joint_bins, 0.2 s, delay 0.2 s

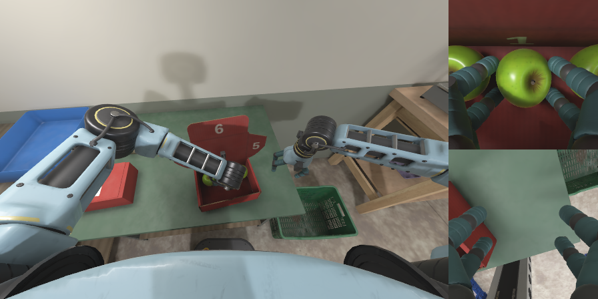R joints 82 68 -98 126 -105 76 -14, 394 -237 133, 8 2 -100, -28 -96 -4, 70, tips 18 -43 131, 19 43 131, -19 43 131, -19 -43 131. L joints 84 6 -120 103 -127 74 34, 400 -4 43, 40 9 -91, 23 -97 0, 46, tips 19 32 131, 19 -31 131, -19 -28 130, -19 32 131. Torso joints 771. Base. Head 0 55. Camera 126 -2 640, 57 0 -82, 0 -100 0

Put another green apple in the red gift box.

128 128 128 128 128 128 128 161 128 128 128 128 128 128 128 128 128 128 128 128 131 129 131 134 131 132 129 121 128 129 128 128 126 128 128 126 128 128 130 128 128 128 128 128 128 128
